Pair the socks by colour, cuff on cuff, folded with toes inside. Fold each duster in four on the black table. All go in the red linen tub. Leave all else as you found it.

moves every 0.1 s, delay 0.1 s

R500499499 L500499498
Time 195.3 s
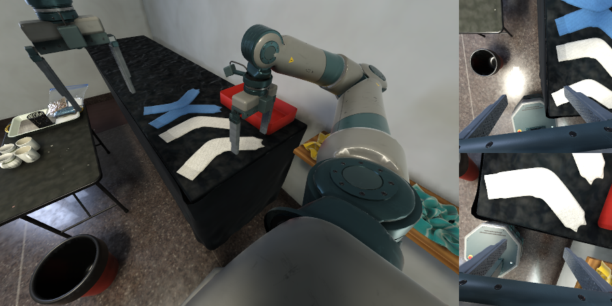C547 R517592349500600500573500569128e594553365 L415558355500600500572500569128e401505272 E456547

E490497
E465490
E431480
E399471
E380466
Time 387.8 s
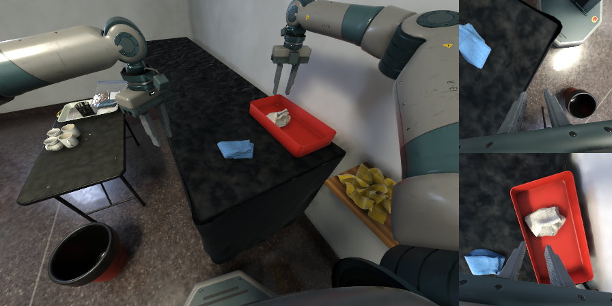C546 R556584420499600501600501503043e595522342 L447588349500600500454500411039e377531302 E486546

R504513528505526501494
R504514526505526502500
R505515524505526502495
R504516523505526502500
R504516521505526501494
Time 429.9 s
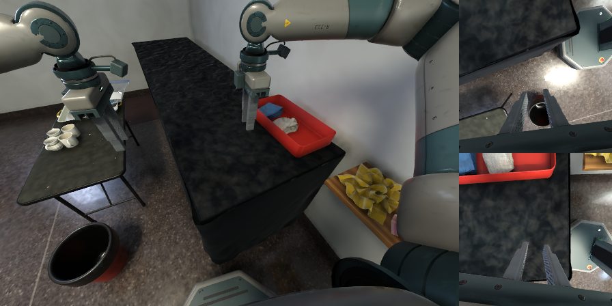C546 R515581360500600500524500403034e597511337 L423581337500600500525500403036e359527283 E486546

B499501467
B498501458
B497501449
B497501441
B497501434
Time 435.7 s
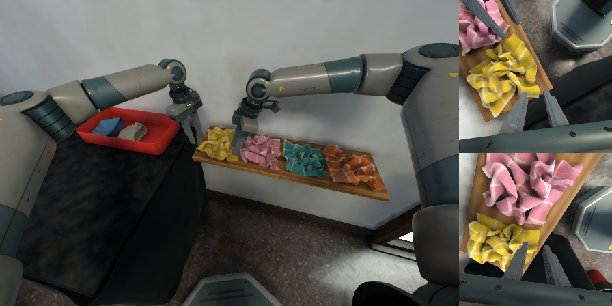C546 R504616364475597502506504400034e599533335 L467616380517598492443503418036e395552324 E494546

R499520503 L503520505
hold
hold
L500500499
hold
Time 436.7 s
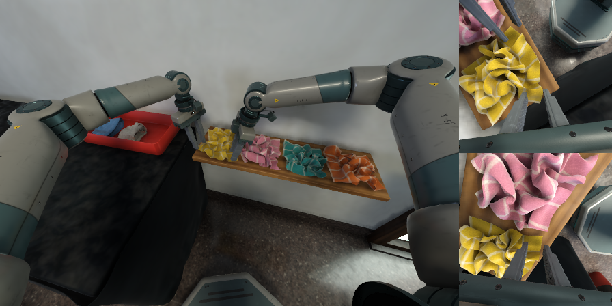C546 R503625366475597502506504400034e598538337 L468625382516598492439504421036e398557326 E494546

R500510499 L498509501500516500500
R500509499 L498509501500515500500
R500506499 L498506501500511500500
R500503499
hold
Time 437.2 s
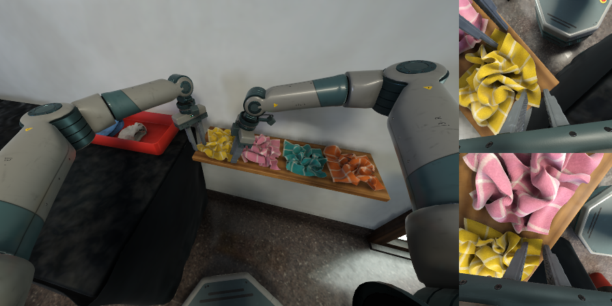C546 R503628366475597502506504400034e598541337 L467629383515598488425504434036e400559326 E494546

L500499499501501500500
hold
hold
hold
R500501499 L500501499
R500502499 L500502499
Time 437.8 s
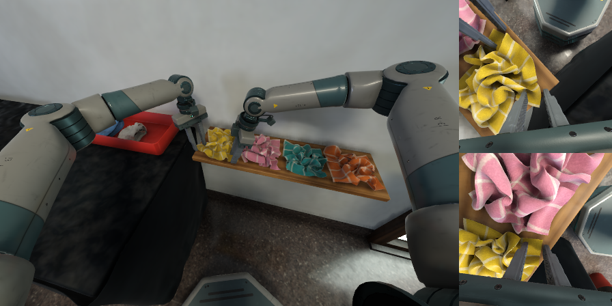C546 R503629366475597502506504400034e598541337 L467629383515598489424504435036e400559326 E494546

hold
L500501499
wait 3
R500502499 L500501499
R500504499 L500503499
hold
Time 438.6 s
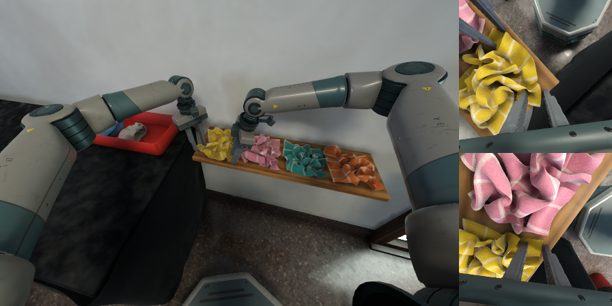C546 R503629366475597502506504400034e598541337 L467630383515598489424504435036e401560327 E494546

hold
hold
R499504501500501500495 L501503500499500500493
R499504502500501500490 L502502501499500500489
R499503505 L503502501
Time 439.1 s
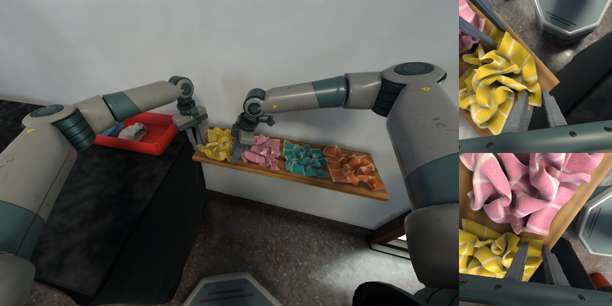C546 R503629367475597502506504400024e598542338 L467630384515598489424505435025e401560327 E494546

R499503504500500500494 L503503501500500501493
R500503504 L503503502
R500503503500500500496 L502503501500500501496
R500503503 L502503501
R500503502500500500496 L502503501499500500495
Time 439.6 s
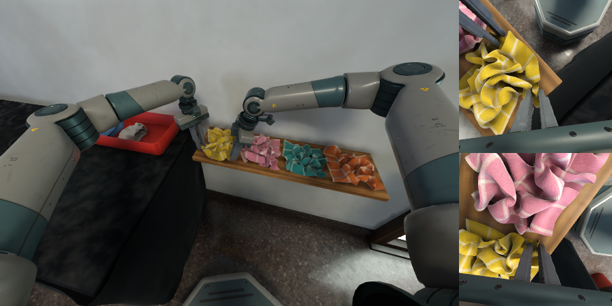C546 R503629368475597503506504400013e597542338 L469630384514598489424504435014e402560328 E494546

R500503502 L502503501
R500503501 L502503501
R500503502500500500497 L501503500500500500495
L501503500
R500503501499500500504 L500503499500500500503
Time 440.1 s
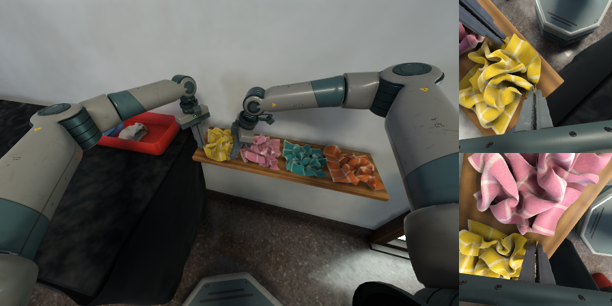C546 R503629369475597503506504400003e597542338 L469629385514598489424504435004e404560328 E494546

hold
R500503500500500500495 L501503499500500500495
R500503500
hold
L500503499
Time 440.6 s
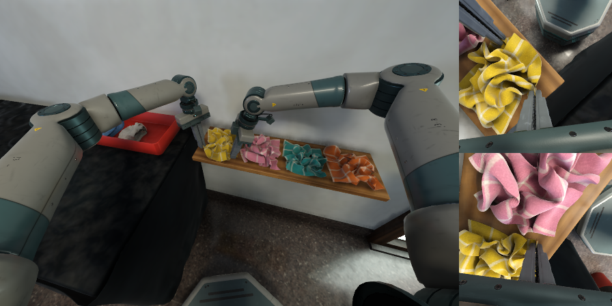C546 R503629369474597503506504400003e597542338 L469629385515598489424504435003e404560328 E494546

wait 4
R499491501 L500491498500496499500
R498480503e496487500 L500479498501492499500
R497468504 L499468497502489498500
R497460504 L498460496502488498500e487479496
R498458503 L497458494502487498500e486477496
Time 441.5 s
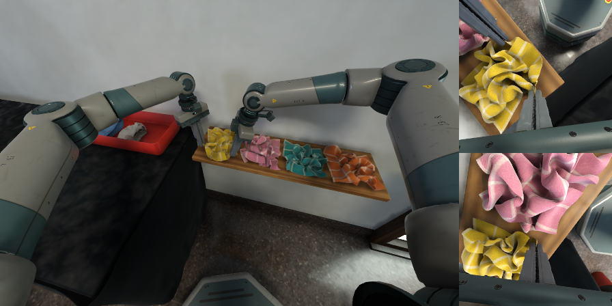C546 R503625370475597502506504400002e597539337 L469625384516598491428505430003e402558327 E494546

R498458503 L497458495502487498500
R499459503 L497458495502486498500
R500458502 L497458494502486498500
R501457501501500499500 L495456493501486498500
R502455501502501499500 L493455492501486498500
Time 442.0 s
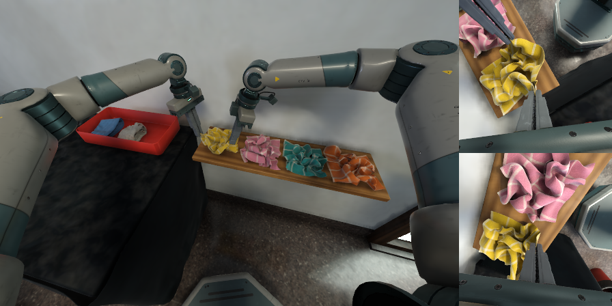C546 R502609371474597503506504400002e597531336 L468609383520598497442509419003e395549324 E494546

R504453501503501499500 L492453491501485498500
R506452501504501499500 L490452490501485499500e486474490
R508451500504501499500 L488451489501485499500
R510451499504501499500e505473489 L488450489501485499500
R511451499504501499500 L488452487501485499500
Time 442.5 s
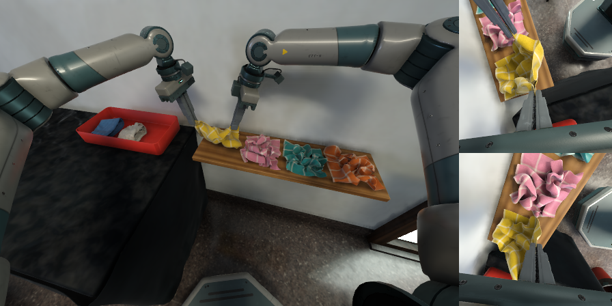C546 R504594372476597506505507400002e598522333 L466594380522598502457512410003e389540321 E494546

R511453500504501499500 L489453486501485499500
R511456500504501499500 L490456485501485499500
R511459499504501499500 L492459485501485498500
R511462498 L494462484501487499500
R510465496503500499500 L495464483502489499500e492479489
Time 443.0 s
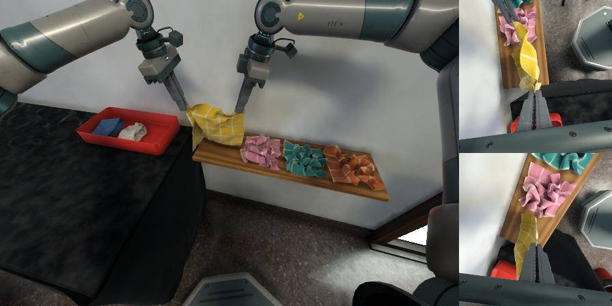C546 R508574372477597512503513401002e601512328 L461574375522597509479514403003e384530316 E494546

R510466494 L497467481502491500500e493479489
R510468491 L497468480502492500500e494479489
R509468488 L498469478501492500500
R509470486501499499500 L498470477501492500500
R509471484502499499500e506484488 L498471476501492500500
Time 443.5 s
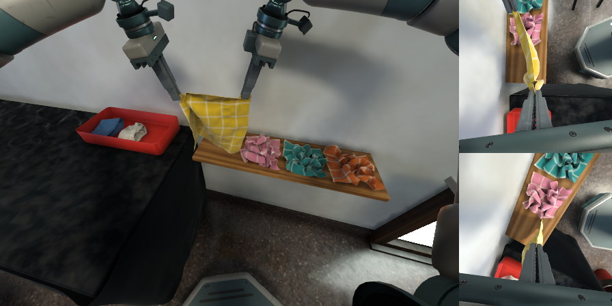C546 R512561370478596515503516401002e603506324 L459561369521597514492516402003e380522311 E494546

R509472482 L498472475501492500500
R509473479 L499473474501492500500
R509475477501500500500 L499474473501492500500
R509477476 L500476473501492500500
R509479475501499499500 L500478471501493500500
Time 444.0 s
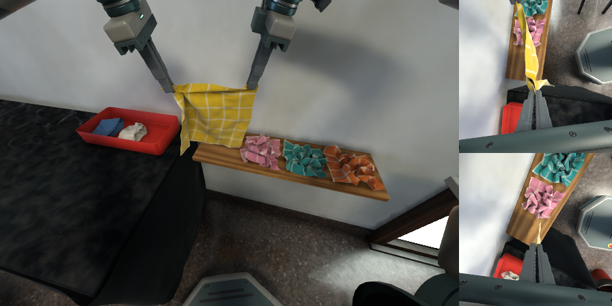C546 R515551364478596516504518402002e607501319 L459551360519596518502518402003e378515307 E494546

R509480474501499499500 L501480470501493500500
R509482474 L501483471501493500500
R508487480501500499500 L501488478
L501493486500496500500
L500497494
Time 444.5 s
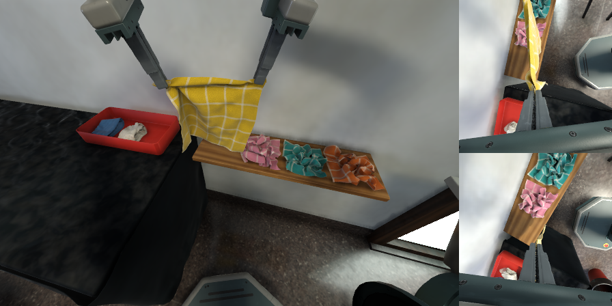C546 R518543354478596518505519402002e611497314 L459543349518596522512520403003e375510302 E494546

hold
hold
hold
hold
hold
